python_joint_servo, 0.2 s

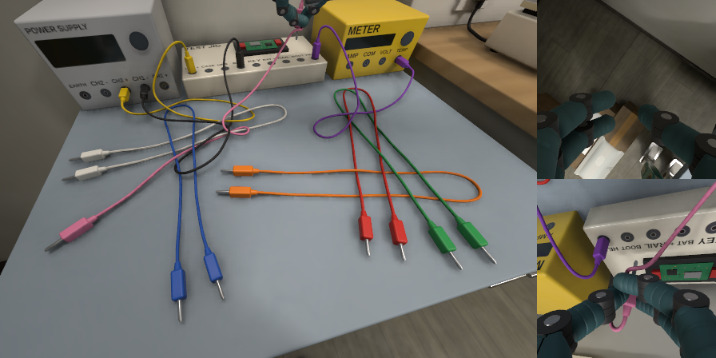R joints 115 40 -127 95 67 -51 13, 592 -184 122, 55 -25 -80, 22 96 -15, 0, tips 0 -6 145, 12 -2 143, -12 13 149. L joints 111 88 -104 108 -91 83 -18, 449 424 239, 13 31 -94, 53 -82 -20, 18, tips 0 18 146, 12 -18 147, -12 -17 147. Torso joints 486. Base. Head -15 52. Camera 181 -19 236, 59 -15 -79, -25 -97 0
right.servo_j([2.010, 0.694, -2.225, 1.662, 1.166, -0.895, 0.226])
right.gripper.move(0.000)
right.move_thumb(0.000, -0.006, 0.145)
right.move_index(0.012, -0.002, 0.143)
right.move_middle(-0.012, 0.013, 0.149)
left.servo_j([1.937, 1.532, -1.817, 1.880, -1.597, 1.444, -0.323])
left.gripper.move(0.018)
left.move_thumb(0.000, 0.018, 0.146)
left.move_index(0.012, -0.018, 0.147)
left.move_middle(-0.012, -0.017, 0.147)
torso.move(0.486)
base.move(0.000, 0.000, 0.000)
head.move(-0.254, 0.913)

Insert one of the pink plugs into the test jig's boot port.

right.servo_j([1.991, 0.664, -2.201, 1.622, 1.200, -0.966, 0.254])
right.move_thumb(0.000, 0.006, 0.138)
right.move_index(0.012, -0.005, 0.141)
right.move_middle(-0.012, -0.006, 0.140)
left.servo_j([1.938, 1.533, -1.816, 1.881, -1.597, 1.445, -0.323])
head.move(-0.251, 0.912)
